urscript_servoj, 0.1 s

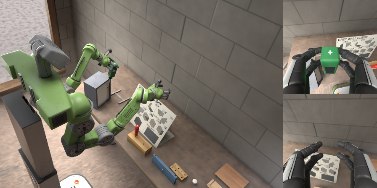R joints 11 -17 87 70 46 -91 103, 651 -226 1322, 89 16 -43, 17 -98 0, 37, tips 18 -27 147, 18 26 147, -18 27 147, -18 -27 147. L joints 9 -15 83 73 55 -120 118, 603 220 1251, 69 -13 -71, -18 -98 0, 35, tips 18 25 146, 18 -25 145, -18 -25 145, -18 26 146. Torso joints 823. Base. Camera -277 -950 2340, 53 52 -67, 75 -65 8
servoj([0.1892, -0.2991, 1.5151, 1.2156, 0.8093, -1.5946, 1.8015]) # right
rq_move(179) # right
set_thumb([0.018, -0.027, 0.147]) # right
set_index([0.018, 0.026, 0.147]) # right
set_middle([-0.018, 0.027, 0.147]) # right
set_ring([-0.018, -0.027, 0.147]) # right
servoj([0.1650, -0.2610, 1.4495, 1.2693, 0.9584, -2.0934, 2.0675]) # left
rq_move(185) # left
set_thumb([0.018, 0.025, 0.146]) # left
set_index([0.018, -0.025, 0.145]) # left
set_middle([-0.018, -0.025, 0.145]) # left
set_ring([-0.018, 0.026, 0.146]) # left
set_torso([0.823])
set_base([0.000, 0.000, 0.0000])

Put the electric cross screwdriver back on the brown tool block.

servoj([0.1892, -0.3148, 1.5237, 1.2315, 0.8117, -1.6006, 1.8053]) # right
servoj([0.1696, -0.2755, 1.4611, 1.2809, 0.9674, -2.1036, 2.0727]) # left
rq_move(215) # left
set_thumb([0.019, -0.012, 0.127]) # left
set_index([0.017, 0.024, 0.116]) # left
set_middle([-0.019, 0.025, 0.113]) # left
set_ring([-0.019, -0.024, 0.115]) # left
set_base([0.000, 0.000, -0.0001])
